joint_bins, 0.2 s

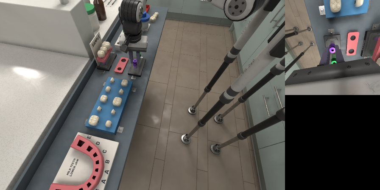R joints 27 94 -91 120 93 -87 167, 597 227 939, 0 0 -100, 97 26 0, 18. Torso joints 673. Base. Camera 378 669 1403, 21 -50 -84, -93 -37 -1

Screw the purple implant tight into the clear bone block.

128 128 128 128 128 128 128 69 128 128 128 128
